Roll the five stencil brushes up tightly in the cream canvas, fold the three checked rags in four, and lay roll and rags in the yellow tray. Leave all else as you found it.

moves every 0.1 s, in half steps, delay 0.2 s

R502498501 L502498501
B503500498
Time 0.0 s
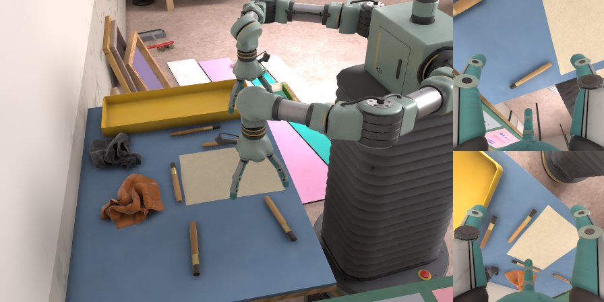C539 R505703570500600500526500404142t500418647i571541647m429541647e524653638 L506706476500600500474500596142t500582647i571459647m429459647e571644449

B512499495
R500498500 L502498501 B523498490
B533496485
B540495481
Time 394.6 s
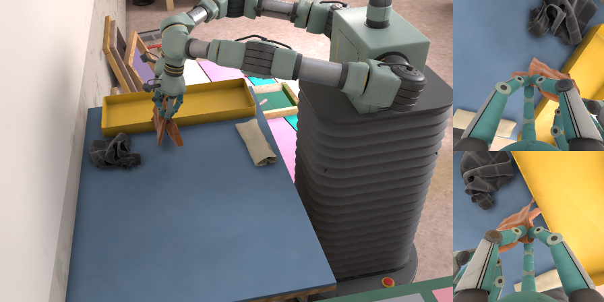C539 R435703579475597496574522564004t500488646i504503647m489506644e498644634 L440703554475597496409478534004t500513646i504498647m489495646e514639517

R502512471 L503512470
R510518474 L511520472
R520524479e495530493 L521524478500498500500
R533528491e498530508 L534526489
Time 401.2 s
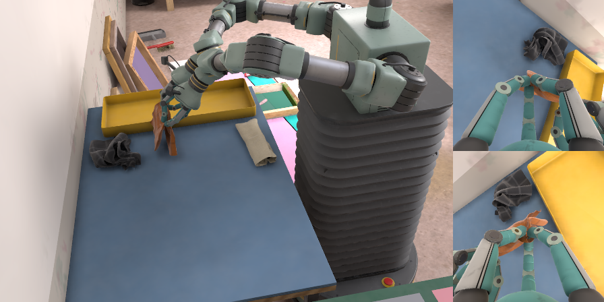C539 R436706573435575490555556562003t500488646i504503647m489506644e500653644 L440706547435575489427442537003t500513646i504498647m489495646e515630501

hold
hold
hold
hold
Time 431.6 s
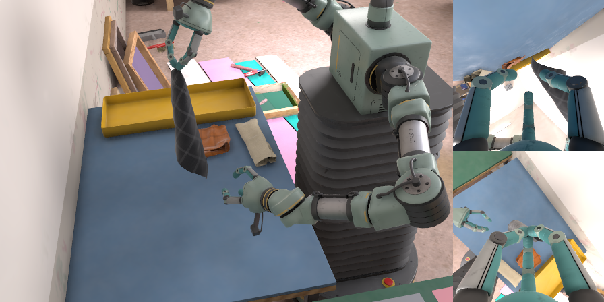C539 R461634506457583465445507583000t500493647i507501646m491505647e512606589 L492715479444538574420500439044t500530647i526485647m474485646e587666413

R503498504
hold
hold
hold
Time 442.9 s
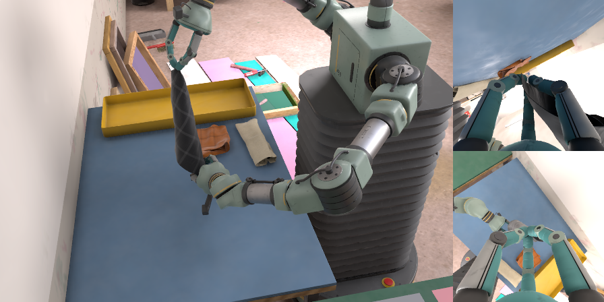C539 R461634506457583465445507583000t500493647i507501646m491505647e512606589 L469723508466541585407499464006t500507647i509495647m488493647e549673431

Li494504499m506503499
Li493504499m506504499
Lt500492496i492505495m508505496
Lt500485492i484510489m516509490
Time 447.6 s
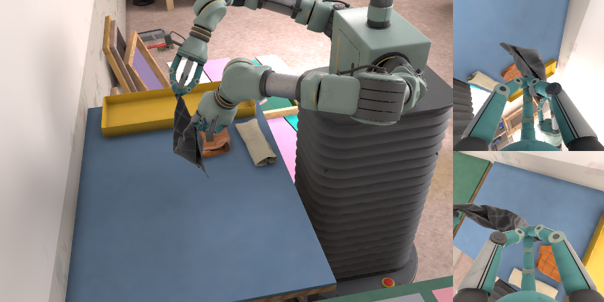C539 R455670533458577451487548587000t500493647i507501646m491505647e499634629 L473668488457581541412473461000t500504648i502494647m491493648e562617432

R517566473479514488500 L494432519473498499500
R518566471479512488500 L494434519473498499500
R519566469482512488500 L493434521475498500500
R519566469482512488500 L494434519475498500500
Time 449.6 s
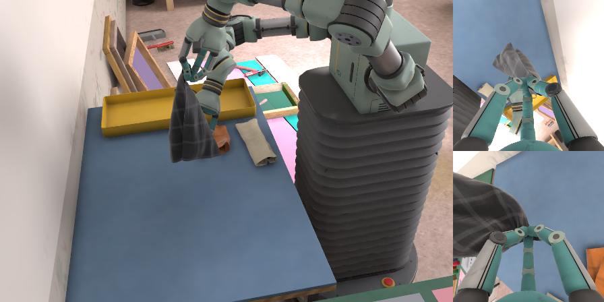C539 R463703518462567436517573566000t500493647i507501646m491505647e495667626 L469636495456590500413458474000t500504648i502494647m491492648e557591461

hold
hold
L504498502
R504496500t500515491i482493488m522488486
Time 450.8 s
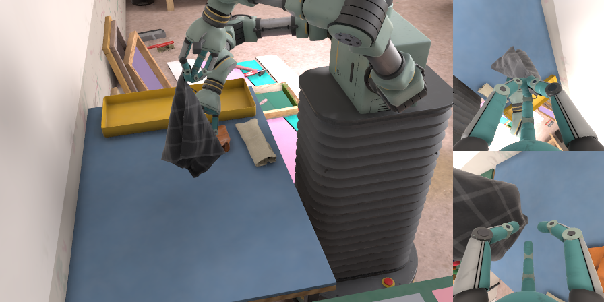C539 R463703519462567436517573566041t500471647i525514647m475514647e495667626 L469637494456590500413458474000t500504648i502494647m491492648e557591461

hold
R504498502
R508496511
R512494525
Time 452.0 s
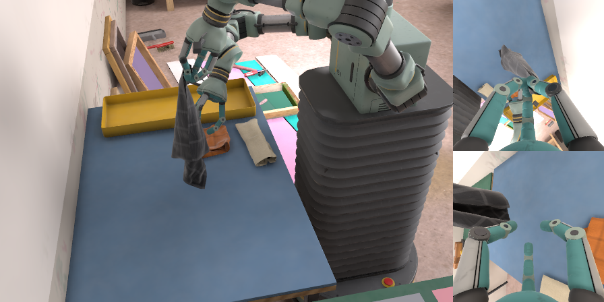C539 R468700533462566435527575560045t500470646i527515647m474515647e499668640 L469637494456590500413458474000t500504648i502494647m491492648e557591460

R509502516479524472500
R508500518479524472500
R511502517479524472500
R511502517479524472500
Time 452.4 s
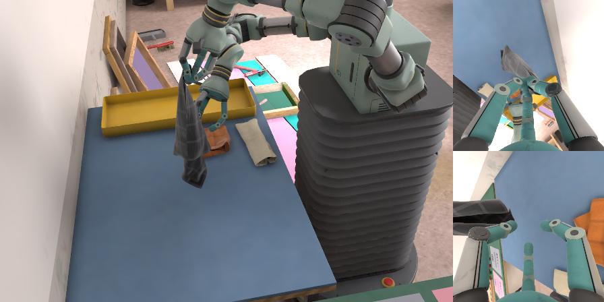C539 R469701536463563432548576544045t500470646i527515647m474515647e502674645 L469637494456590500413458474000t500504648i502494647m491492648e557591461

R509502516479524472500
R508502518477522471500
R509502516477522471500
R508502518480522471500
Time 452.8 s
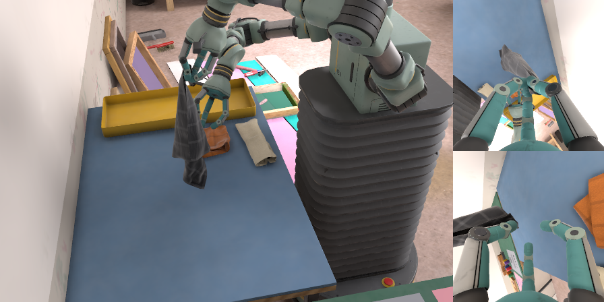C539 R470702539463561430564571528045t500470646i527515647m474515647e505681648 L469637494456590500413458474000t500504648i502494647m491492648e557591461

R508500518480522471500
R509502516480522471500
R511502517478520470500
R509502516478520470500
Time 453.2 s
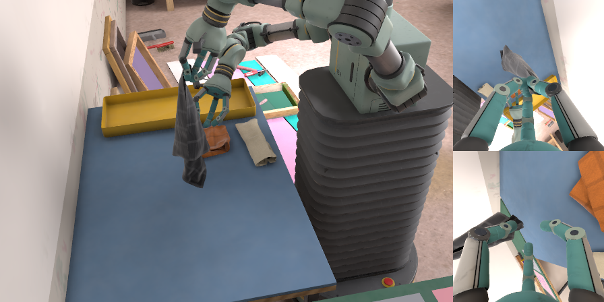C539 R472702542464557426580559507045t500470646i527515647m474515647e508686652 L469637494456590500413458474000t500504648i502494647m491492648e557591461

R508500518478520470500
R509502516480520471500
R509502516481520469500
R509502516481520469500
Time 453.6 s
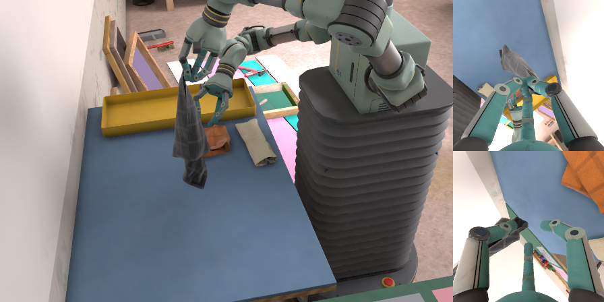C539 R473703545465554423590542489045t500470646i527515647m474515647e513692655 L469637495456590500413458474000t500504648i502494647m491492648e557591461

R509502516479520468500e522522514
R509502516481518469500
R509500516481516472500
R508500514484514475500
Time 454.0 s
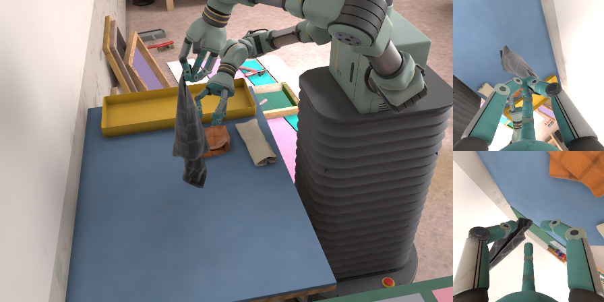C539 R474704548465551421594522473045t500470646i527515647m474515647e517697657 L469637494456590500413458474000t500504648i502494647m491492648e557591461

R506498510487510482500
R506500506492508486500
hold
hold
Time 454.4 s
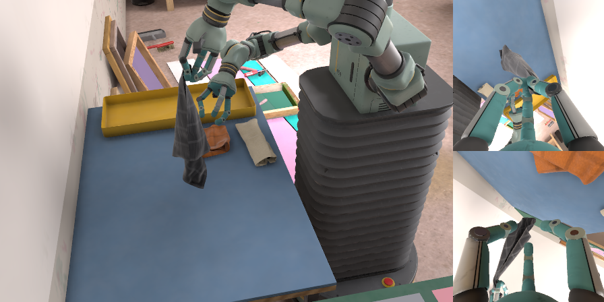C539 R475704551466548419593503463045t500470646i527515647m474515647e520700659 L469637495456590500413458474000t500504648i502494647m491492648e557591461

hold
hold
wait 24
R499494490
R494492478500498500500
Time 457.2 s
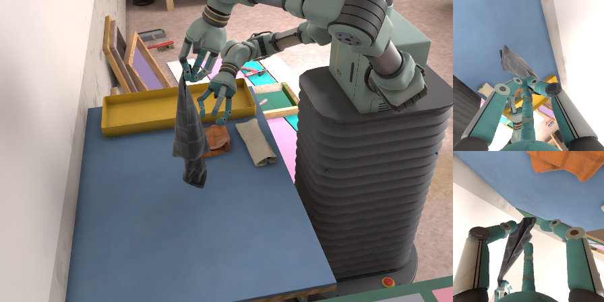C539 R476704551466547419592500461045t500470646i527515647m474515647e521701660 L469637495456590500413458474000t500504648i502494647m491492648e557591461

R487490465498496499500
R481490455498494499500
R477488446499494502500
R475484441499494502500
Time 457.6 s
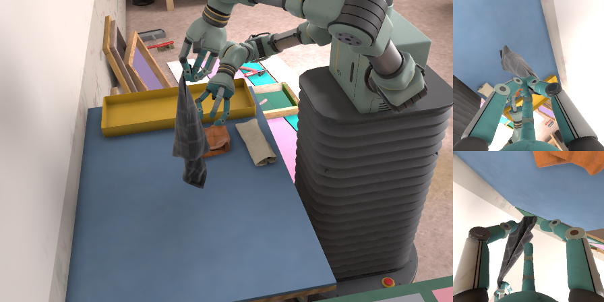C539 R474703547467547418593499463045t500470646i527515647m474515647e519701657 L469637495456590500413458474000t500504648i502494647m491492648e557591461

R475484438499494502500
R473484437497492501500
R473484437497492501500
R473484437497492501500
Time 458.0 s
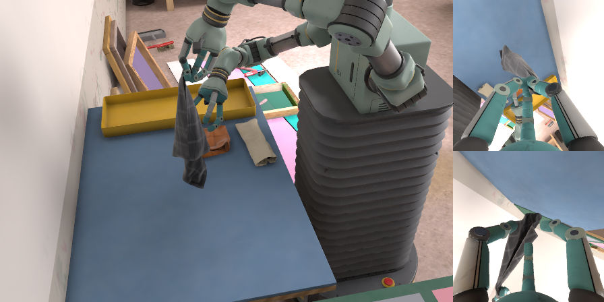C539 R469701536471546416594499467045t500470646i527515647m474515647e513700647 L469637494456590500413458474000t500504648i502494647m491492648e557591461

R475484438497494501500
R475484438499494502500
R478486445499494502500
R480488453499496502500
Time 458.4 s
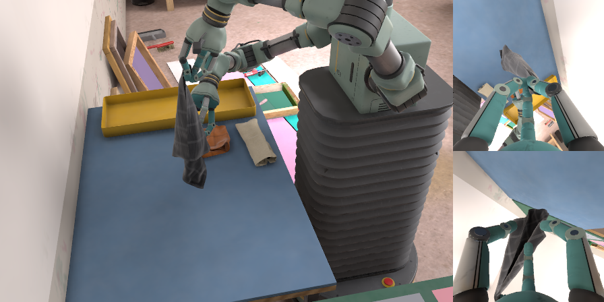C539 R464699525475545414596499471045t500470646i527515647m474515647e507699636 L469637494456590500413458474000t500504648i502494647m491492648e557591461

R485490465497496501500
R490490476
R495492488
hold
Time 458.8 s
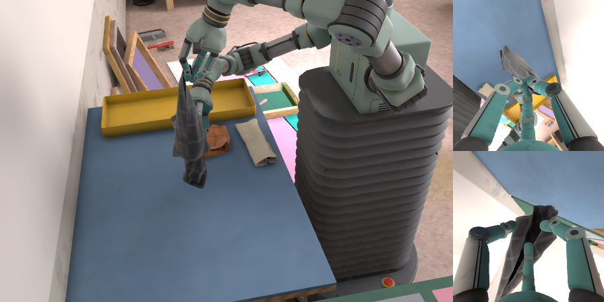C539 R460697517477544413597500474045t500470646i527515647m474515647e504697627 L469637494456590500413458474000t500504648i502494647m491492648e557591461

hold
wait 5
R504496505 L502498501498504499500
R505494507500502500500 L502498501496508498500
R509490509 L502498501495516497500
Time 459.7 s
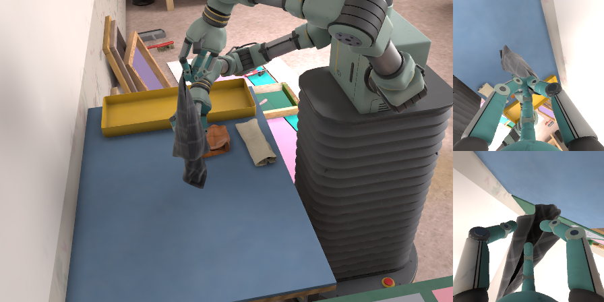C539 R459697516477544413597500474045t500470646i527515647m474515647e503697625 L469637494456590500413458474000t500504648i502494647m491492648e557591461

R510488510500504500500 L504498502493520496500
R513486514500504500500 L504498502490526497500
R515484515502506501500 L504498502490528497500
R514484517502506501500 L504498502489530496500
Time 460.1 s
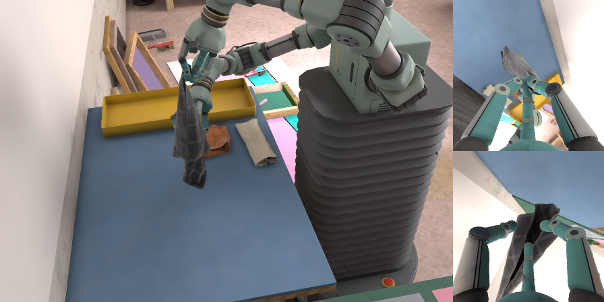C539 R460696517476544413596499473045t500470646i527515647m474515647e503696626 L469637494458591501411459482000t500504648i502494647m491492648e556591461

R515482515500506500500 L504498502489530494500
R515484515 L504498502489530496500
R515484515500504500500 L502498501490530497500
R514484517500506500500 L502496501490532497500
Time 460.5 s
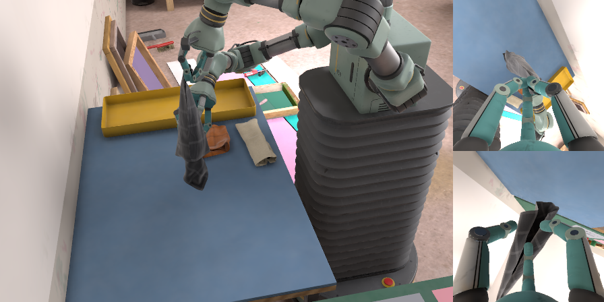C539 R462694519473544414595500470045t500470646i527515647m474515647e504696629 L469637494460592502408460498000t500504648i502494647m491492648e555592461

R515482515499506502500 L502498501491532495500
R515484515500506500500 L504498502490532497500
R515486515500504500500 L504498502492530498500
R513484514500504500500e498490512 L504498502492530498500
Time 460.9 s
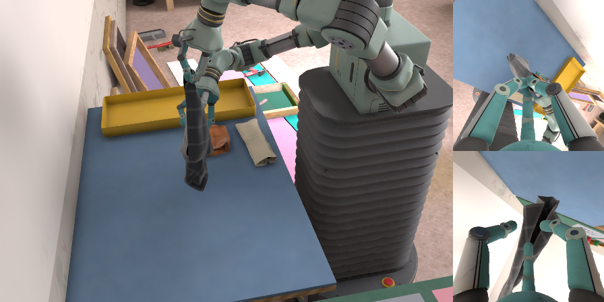C539 R464691522470544415594500467045t500470646i527515647m474515647e504695631 L469637495464593504409464521000t500504648i502494647m491492648e554593461

R511486513500504500500 L503498499493530496500
R512486511500504500500 L503498499492532498500
R510490510500504500500 L503496499494532499500
R511490508 L503496499494532499500
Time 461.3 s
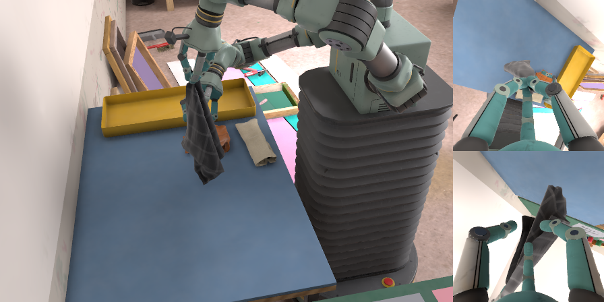C539 R466689525468544416593500464045t500470646i527515647m474515647e504694634 L469637495467594506414467540000t500504648i502494647m491492648e552594461

R510490508 L503496499495530497500
R509490509500502500500 L503498499494530499500
R509490509500504500500 L503498499496532500500
R509490509 L503498499496532500500
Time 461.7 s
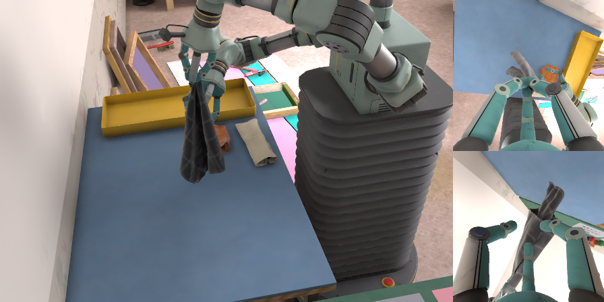C539 R468687526466544417593500462045t500470646i527515647m474515647e504694635 L469637494469595509424470557000t500504648i502494647m491492648e551595461

R510490508500504500500 L503498499496532500500
R508490507 L503498499496532500500
R508490507 L503498499496530500500
R506492506500502500500 L503498499497520501500
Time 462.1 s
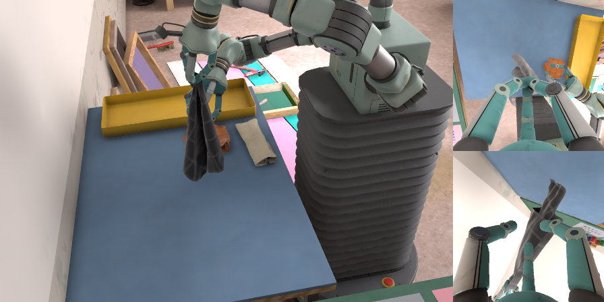C539 R469686528464544418592500460045t500470646i527515647m474515647e504693636 L469637494472595512437472572000t500504648i502494647m491492648e550596461

hold
L503496499500502500500
hold
hold
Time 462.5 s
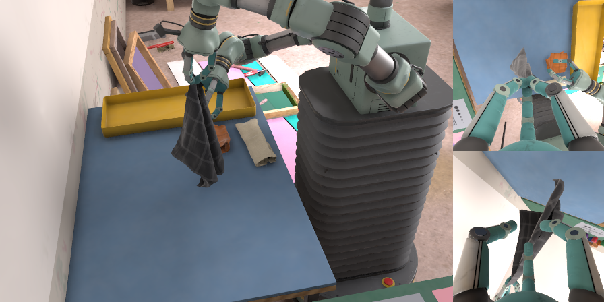C539 R470685529464544418591500459045t500470646i527515647m474515647e504693637 L469637494473595514447473581000t500504648i502494647m491492648e549597460

L502498501500502500500
R505494503 L502498501498512499500
R506492506499502502500 L502498501497522501500
R509490509 L503498499497528501500
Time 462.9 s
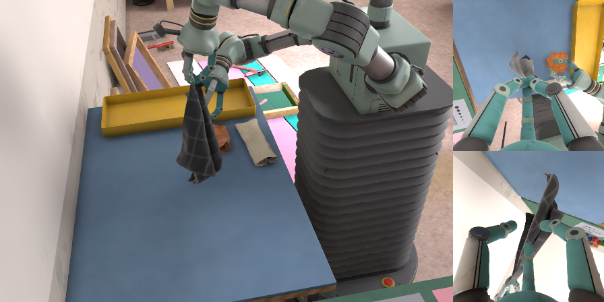C539 R470685529463544418591500459045t500470646i527515647m474515647e504693637 L469637494474595514448474581000t500504648i502494647m491492648e549597461

R509490509 L503498499496530503500
R510492508500502500500 L504498497497532501500
R508492507 L503498499497532501500
R506492506500502500500 L503498499497532501500
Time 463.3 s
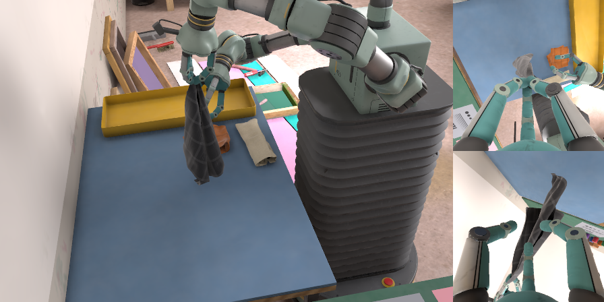C539 R470684530462544418591500458045t500470646i527515647m474515647e505692638 L469637494476596516460475588000t500504648i502494647m491492648e548598461

R504494505500502500500 L503498499498532504500
L503496499498532504500
R504496502 L503496499498532504500
L504498500499532502500
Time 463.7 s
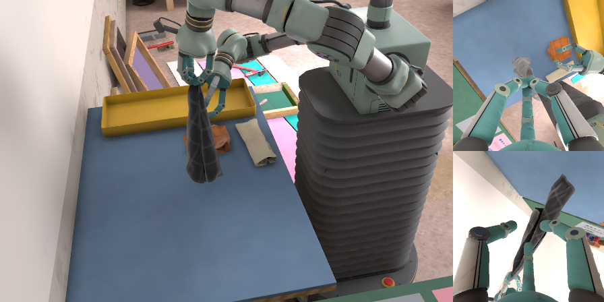C539 R471683531461544419590500457045t500470646i527515647m474515647e505692639 L469637493479596519479476595000t500504648i502494647m491492648e547599461

L503498499499532502500
L503498499501532503500
L502498501500532504500
L503498499500532504500
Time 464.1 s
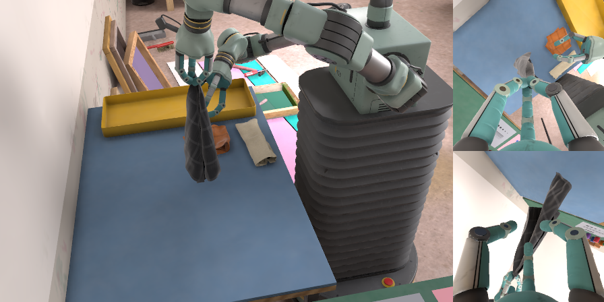C539 R471683531461544419590500457045t500470646i527515647m474515647e505692639 L469637493481596523499477597000t500504648i502494648m491492648e546600460

L504498500500532504500
L503498499500532504500
L502498501500532504500
L503498499502532505500
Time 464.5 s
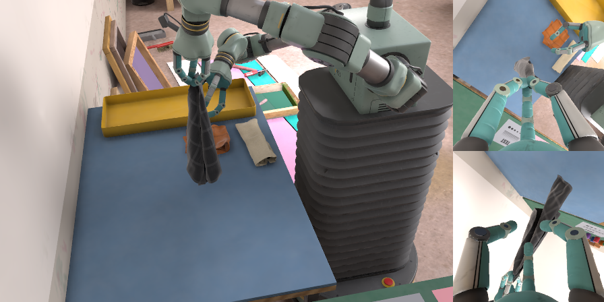C539 R471683531461544419590500457045t500470646i527515647m474515647e505692639 L469637493484595526519477595000t500504648i502494648m492492648e545601460

L503498499502530505500
L504498500502526505500
L504498500501524503500
L504498502501518503500
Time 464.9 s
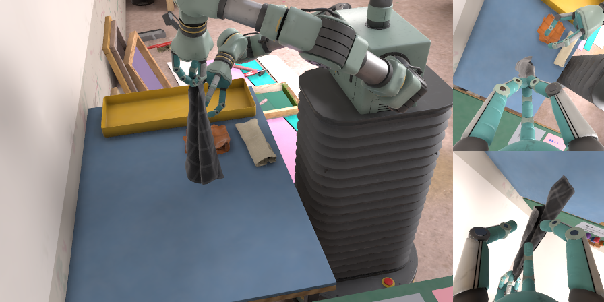C539 R471683531461544419590500457045t500470646i527515647m474515647e505692639 L469637493486594530538477590000t500504648i502494648m492492648e543603460

L502498501501514503500
hold
hold
hold
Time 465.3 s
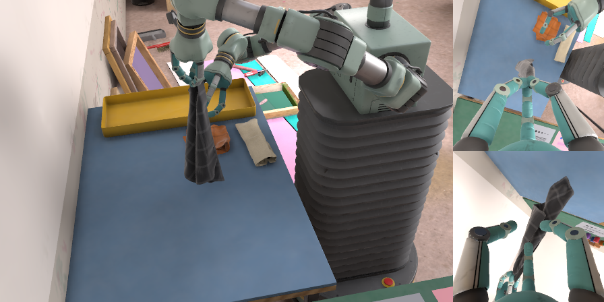C539 R471683531461544419590500457045t500470646i527515647m474515647e505692639 L469637493488594532549478584000t500504648i502494648m492492648e542604461

hold
hold
hold
hold
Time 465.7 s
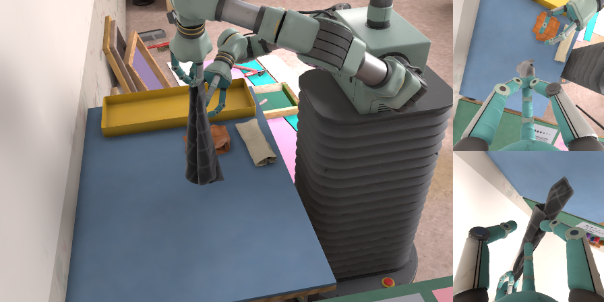C539 R471683531461544419590500457045t500470646i527515647m474515647e505692639 L469637493489594532551478583000t500504648i502494648m492492648e542604461

hold
hold
hold
hold
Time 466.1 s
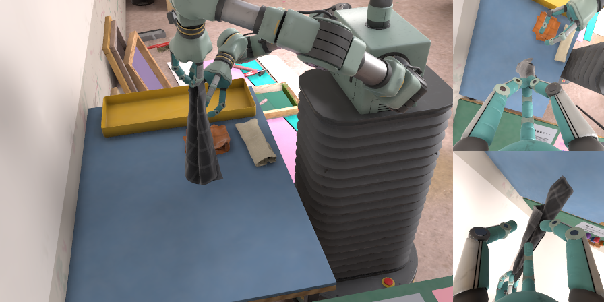C539 R471683531461544419590500457045t500470646i527515647m474515647e505692639 L469637493488594532551478583000t500504648i502494648m492492648e542604461

hold
hold
hold
hold
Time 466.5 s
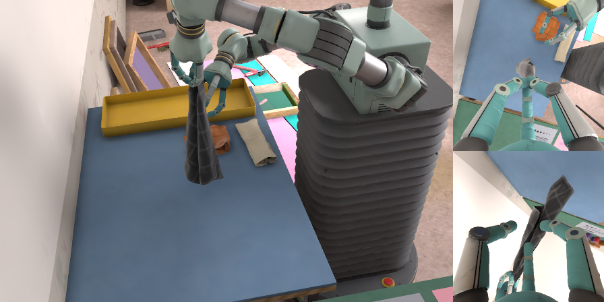C539 R471683531461544419590500457045t500470646i527515647m474515647e505692639 L469637493488594532551478583000t500504648i502494648m492492648e542604461

hold
hold
hold
hold
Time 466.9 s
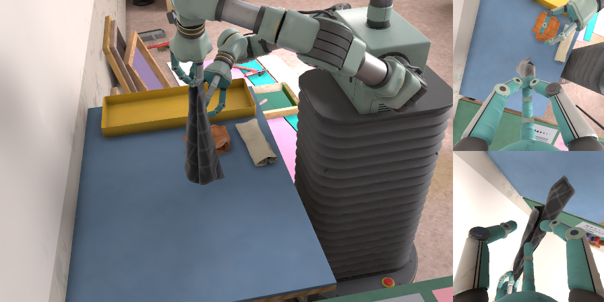C539 R471683531461544419590500457045t500470646i527515647m474515647e505692639 L469637493488594532551478583000t500504648i502494648m492492648e542604461

hold
hold
hold
hold
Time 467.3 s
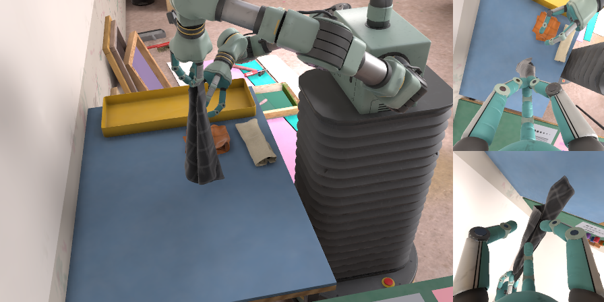C539 R471683531461544419590500457045t500470646i527515647m474515647e505692639 L469637493488594532551478583000t500504648i502494648m492492648e542604461

hold
hold
hold
hold
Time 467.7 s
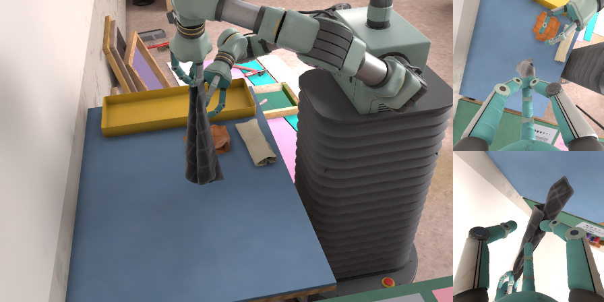C539 R471683531461544419590500457045t500470646i527515647m474515647e505692639 L469637493488594532551478583000t500504648i502494648m492492648e542604461

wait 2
R506498497500504500500i499499500m501499500
R513500493502508501500t500505499i494496498m506496498
R521502486502514501500t500503500i497498500m503498500
R525502484502518501500t500503499i496498499m504498499 L504498500
R526502482500520500500t500508497i489494496m511494496
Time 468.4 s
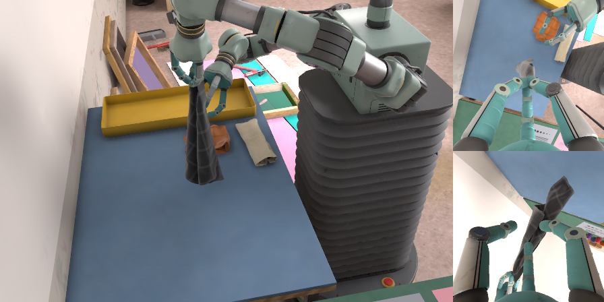C539 R472683531460544420589500455042t500471646i525514646m475514646e505692638 L469637493488594532551478583000t500504648i502494648m492492648e542604461

R524498481500518500500t500502500i498499500m502499500e480456487
R518500487500514500500t500506499i493496498m507496498e472402514
R511500497t500496502i505503502m494503502e478404524
Ri505503502m495503502e491450520
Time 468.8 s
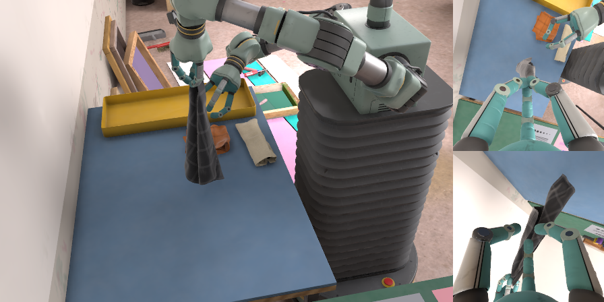C539 R476684527451544425584501445025t500478644i517510644m483510644e503691633 L469637493488594532551478583000t500504648i502494648m492492648e542604461

hold
hold
hold
R501498494e497494496
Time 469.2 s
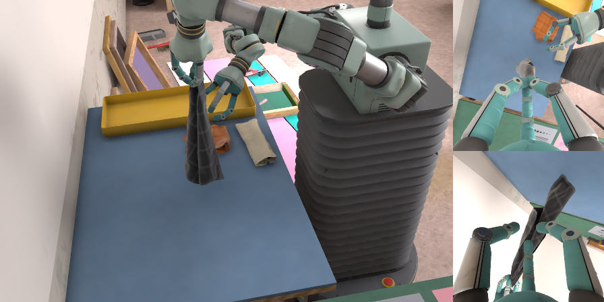C539 R477684527448544427582501443034t500474646i521512646m479512646e500678637 L469637493488594532551478583000t500504648i502494648m492492648e542604461

R500502488501500498500e494486490
R496504477e490478481
R496508470504502497500e487476474
R494510465505502496500e487482461
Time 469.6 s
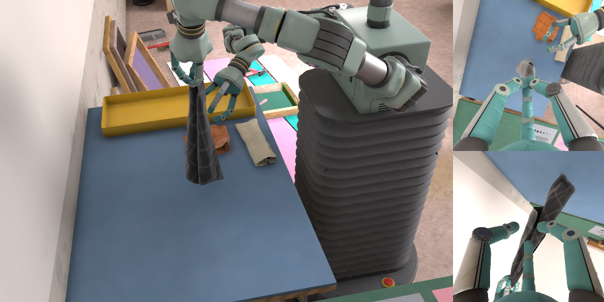C539 R476685526448544427582501443036t500474646i522513646m478513646e499677636 L469637493488594532551478583000t500504648i502494648m492492648e542604461

R494512460e489492458
R494514458505502496500
R492514457
R490514460504500497500
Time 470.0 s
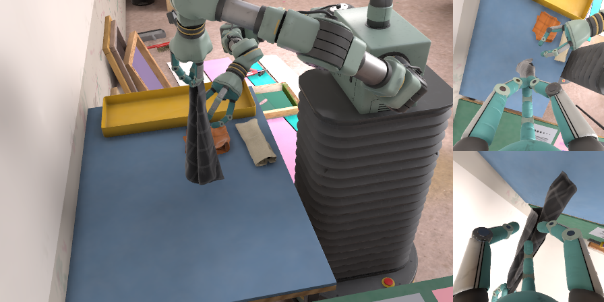C539 R475687520449547428581500442036t500474646i522513646m478513646e497674630 L469637493488594532551478583000t500504648i502494648m492492648e542604461

R486518463
R483520465
R482520467
R483518473
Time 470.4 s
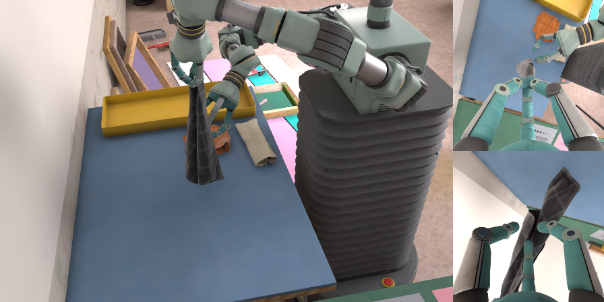C539 R473690512449550429581500442036t500474646i522513646m478513646e496674622 L469637493488594532551478583000t500504648i502494648m492492648e542604461

R486514476
R489510483
R492506489
R497502494
